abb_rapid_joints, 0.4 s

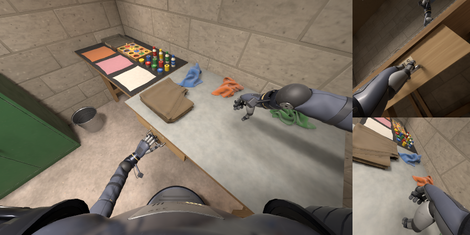R joints 95 79 -101 126 61 -56 46, 477 -301 938, 0 0 -100, 98 17 0, 50, tips 15 14 124, 21 79 125, 4 79 126, -12 80 122, -27 82 109. L joints -6 11 -5 64 137 -57 -136, 461 132 648, 64 -58 -50, -36 35 -86, 0, tips 64 -95 80, 23 -81 105, 5 -84 111, -13 -78 106, -32 -96 106. Torso joints 662. Base. Head 0 53. Camera 124 0 1365, 61 0 -80, 0 -100 0
T_ROB_R: MoveAbsJ [95.1,79.1,-101.4,125.9,61.1,-56.0,46.1], vmax, fine, tool0;
T_ROB_R: g_MoveTo 50.1;
T_ROB_R: Set_thumb [15.0,14.2,124.2];
T_ROB_R: Set_index [21.2,79.2,125.2];
T_ROB_R: Set_middle [4.0,79.4,125.5];
T_ROB_R: Set_ring [-12.4,79.8,121.7];
T_ROB_R: Set_little [-27.4,81.8,109.1];
T_ROB_L: MoveAbsJ [-6.1,10.8,-4.5,64.5,137.5,-56.6,-136.5], vmax, fine, tool0;
T_ROB_L: g_MoveTo 0.0;
T_ROB_L: Set_thumb [64.2,-95.4,79.7];
T_ROB_L: Set_index [23.2,-80.5,105.1];
T_ROB_L: Set_middle [4.7,-84.1,110.9];
T_ROB_L: Set_ring [-13.3,-78.4,105.9];
T_ROB_L: Set_little [-31.9,-96.0,106.4];
Set_torso [661.5];
Set_base [0.0,0.0,0.0];
Set_head [0.0,52.7];

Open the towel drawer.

T_ROB_R: MoveAbsJ [95.2,79.1,-101.4,126.2,61.0,-56.2,46.2], vmax, fine, tool0;
T_ROB_R: g_MoveTo 50.5;
T_ROB_R: Set_thumb [15.1,14.0,124.2];
T_ROB_R: Set_index [21.2,79.7,125.2];
T_ROB_R: Set_ring [-12.4,80.0,121.7];
T_ROB_R: Set_little [-27.4,82.0,109.1];
T_ROB_L: MoveAbsJ [-7.5,11.1,-3.7,65.1,137.9,-57.2,-136.1], vmax, fine, tool0;
T_ROB_L: Set_index [23.2,-80.3,104.9];
T_ROB_L: Set_middle [4.9,-84.4,111.4];
T_ROB_L: Set_ring [-13.0,-78.8,105.5];
T_ROB_L: Set_little [-31.9,-94.1,107.4];
Set_head [-0.1,52.7];
